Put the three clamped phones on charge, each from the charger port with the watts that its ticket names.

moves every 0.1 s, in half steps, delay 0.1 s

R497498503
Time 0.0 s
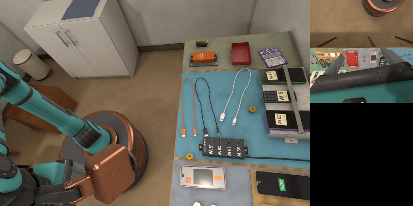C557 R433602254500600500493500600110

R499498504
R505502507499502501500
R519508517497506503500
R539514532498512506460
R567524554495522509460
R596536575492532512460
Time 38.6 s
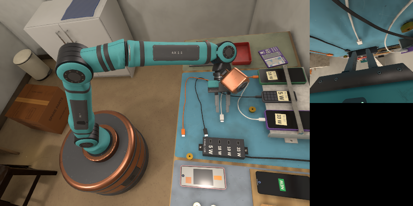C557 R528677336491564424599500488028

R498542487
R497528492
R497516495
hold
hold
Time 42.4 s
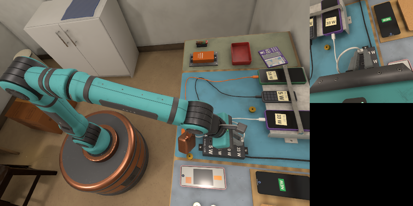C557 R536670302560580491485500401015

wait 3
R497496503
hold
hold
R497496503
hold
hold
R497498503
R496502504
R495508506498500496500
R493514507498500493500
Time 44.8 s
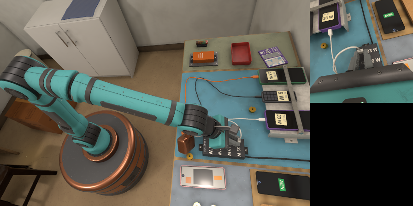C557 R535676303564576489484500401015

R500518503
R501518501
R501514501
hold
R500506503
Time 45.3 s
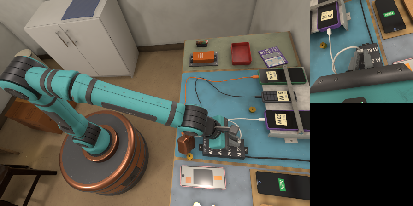C557 R535678303564576489484500401015

R499502501
R499496501
R499494501
R499492501
hold
hold
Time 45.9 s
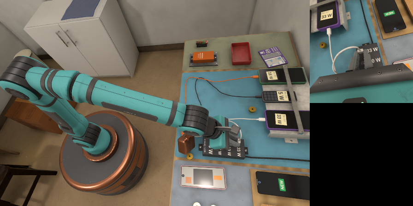C557 R535678303563577490484500401015

R497492503500498497513
hold
hold
R499498501500500500500
hold
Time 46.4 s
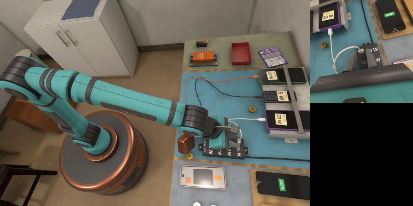C557 R535677304564577490485500401028

hold
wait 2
R493492502
R489486503
R472472507500500497500
R453458514496496496500
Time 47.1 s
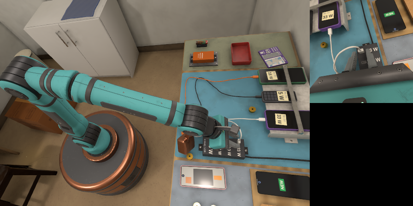C557 R535676304563577490485500401028

R425454527483482507500
R406456540466466520500
R401470546452452535500
R406482545443442546500
R417492542438438552500
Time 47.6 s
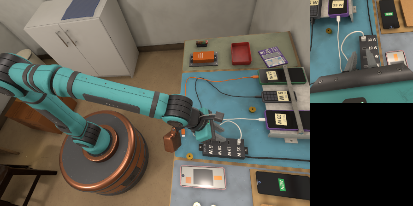C557 R521669309559580488500485401028

R424496537437436556500
R430498534438438557500
R432498531438440560500
R437500529439442563500
R439500529437442565500
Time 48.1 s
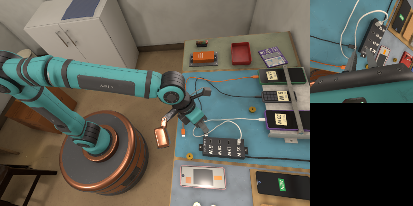C557 R507669316537589474547458422028

R441502528439444566500
R441504528440448567500
R441508528442452569500
R442514526445456568500
R449522519453466562500
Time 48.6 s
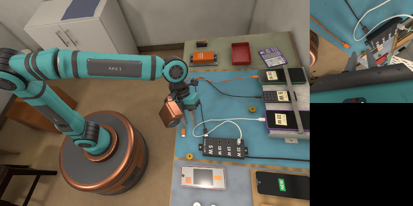C557 R493670322510581443591469472028

R458528511462474552500
R473528503474486536500
R484522500486492522500
R493512499494498510500
hold
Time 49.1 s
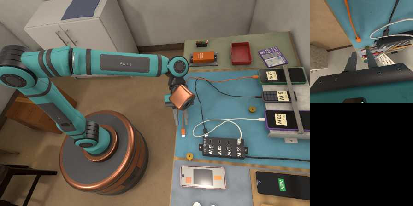C557 R486675325497565424600498494028

R499500499
hold
hold
hold
hold
R499498499
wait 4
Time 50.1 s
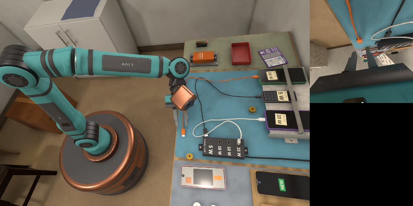C557 R486676324496564424600500495028

R499498499
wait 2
R499504499
R498512496
R498528490500502500500
R498540485
R498544485
R496542486500502500500
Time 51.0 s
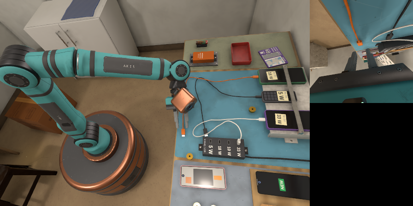C557 R486679323496564424600500494028

R498528490
R498518493
hold
hold
hold
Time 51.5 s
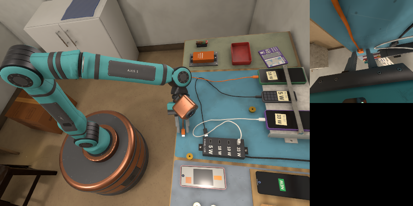C557 R486686321495564424600500493028

hold
hold
R499498501500500500472
hold
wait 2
R497494500
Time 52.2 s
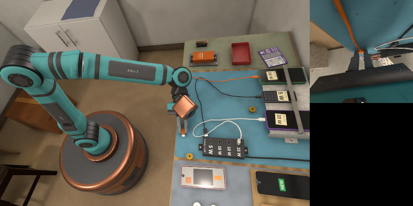C557 R486686321495564424600500493015

R497488500501500499500
R500474503505502491500
R503454503507504483500
R514436499517510469500
R527426494527518454500
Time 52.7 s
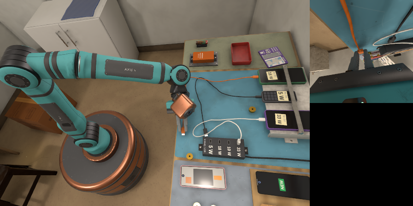C557 R486682321497567425599494492015

R540432485539528444500
R548444479549538436500
R554460473554544433500
R556468473557548433500
R555474471557552433500
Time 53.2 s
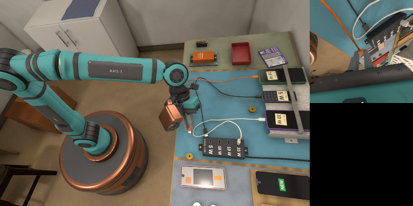C557 R494671318511582444588466467015

R554476473557554436500
R554478473559556437500
R554478473559556440500
R554480473560558441500
R554482473560558444500
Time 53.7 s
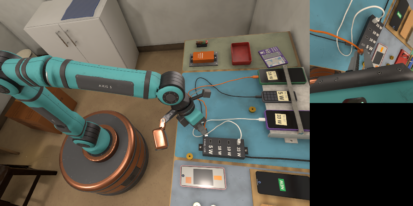C557 R506667312538589473542458420015

R555486471561558447500
R556494470559558451500
R552506471551552460500
R541520478541540472500
R526528486527526484500
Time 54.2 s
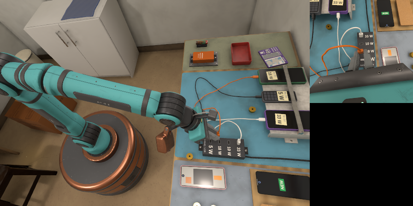C557 R518666306560579488495489401015

R512528495518514492500
R503518500508508497500
hold
hold
hold
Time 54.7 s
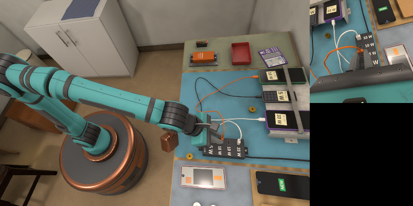C557 R520670305563577491485500401015

hold
hold
hold
R497496503
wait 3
R499498501
hold
hold
R496500502
R495502503
R493508505500500497500
R493514505
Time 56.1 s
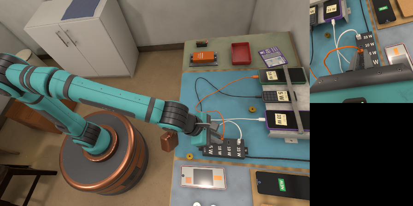C557 R520671305563577491485500401015

R492520503
R493524502500500497500
R496524502
R497522503
R497518503
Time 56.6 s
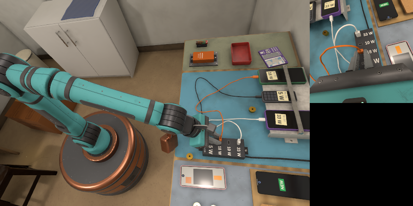C557 R519675306564576490485500401015

R499512501
R499510501
hold
hold
hold
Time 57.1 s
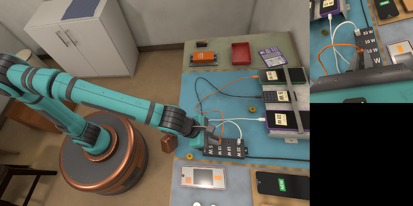C557 R519677306565575490485500401015

hold
R499506501
R499510501
R500514500
R500514500
R500512500
hold
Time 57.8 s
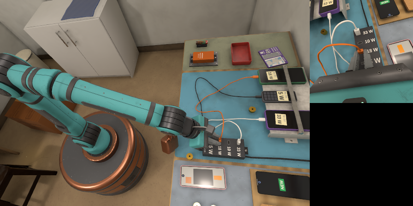C557 R519678306565575490485500401015

R500508500
R499502501
R499498501
R499496501
hold
hold
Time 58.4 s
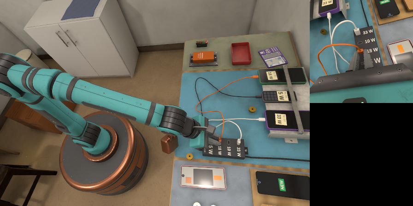C557 R519678306564576491485500401015

R497496500500500500513
hold
hold
R499496501
R499496501
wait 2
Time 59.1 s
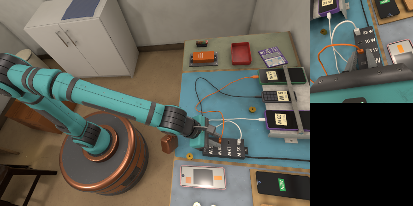C557 R519677306564576491485500401028

R495492503497500500500
R489486503497498500500
R478472507490492502500
R467458513483484507500
R464454522468468515500
R468460530455454527500
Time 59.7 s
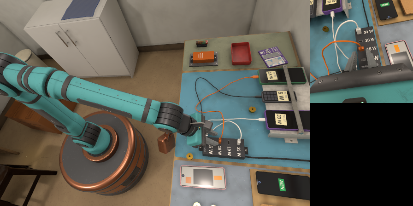C557 R516673307563577489490494401028

R478474534446442537500
R485484535440438543500
R489490533439438548500
R491494532438438549500
R489494530438440552500
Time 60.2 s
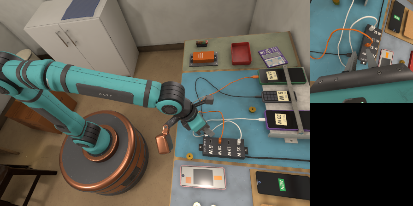C557 R512669314547586480536461415028

R490496529439440553500
R490498529438442555500
R490498529438444557500
R492502530437448559500
R492504530438450560500
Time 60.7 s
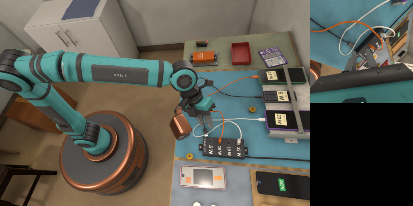C557 R510669319528587460577455455028

R491506532440454562500
R490512529443458561500
R492522525450466557500
R494532513460476548500
R496530504474486533500
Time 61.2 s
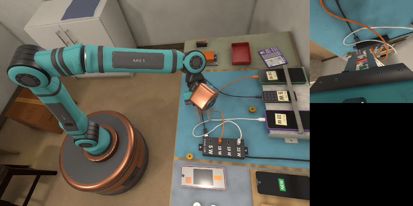C557 R509671325510572431599484498028

R496522499486494519500
R497512497
hold
hold
hold
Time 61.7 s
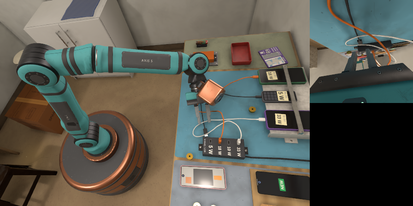C557 R508676325504564424600500505028

hold
hold
hold
R499498499
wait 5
R498504496
R498512493
R498530487
R498546482500502500500
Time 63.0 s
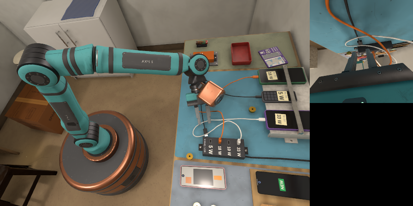C557 R508677325504564424600500505028

R497548476
R500540473
R499524477500502500500
R499512483
hold
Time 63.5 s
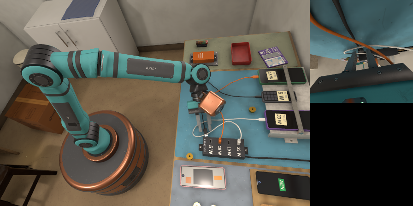C557 R509685320503564424600500504028

hold
hold
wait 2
R499498499500500500472
hold
hold
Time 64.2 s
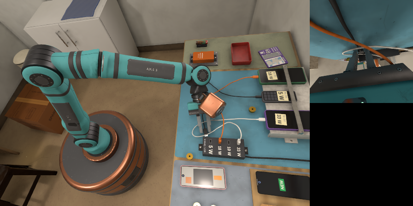C557 R509686319503564424600500503015

hold
R499494501
R498490506500500497500
R498478514502500494500
R497464524505498488500
R498446530514502478500
R499430528523508465500
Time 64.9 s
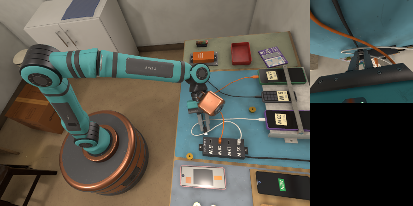C557 R509683321504565424600498504015

R501428517536518454500
R503440500545528446500
R503456484553538443500
R504466474557544441500
R504474471559548443500
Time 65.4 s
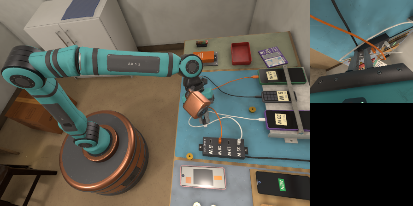C557 R509672324516576437595472490015

R505476470558550444500
R502480470559552446500
R502480470558554447500
R502480470559556448500
R504482469558556450500
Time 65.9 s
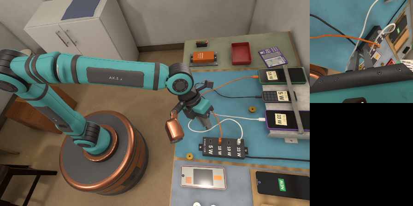C557 R510668318532587464567452444015

R504482469558558453500
R504486469560558454500
R504488469558558455500
R504494466557558460500
R501508469550552467500
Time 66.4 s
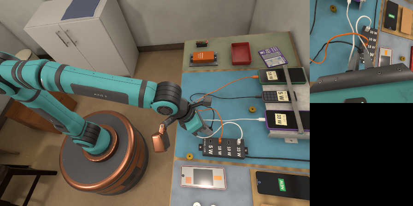C557 R511665311554583484516471406015

R501522474543542476500
R499530483529528486500
R500526492517516493500
R499516499
R497506500
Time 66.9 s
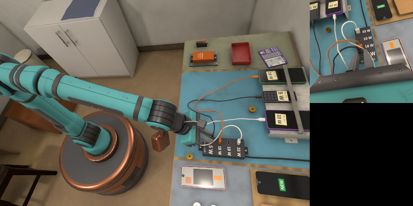C557 R512669306564576490486499401015

hold
R499498501500500500500
R499498501
hold
hold
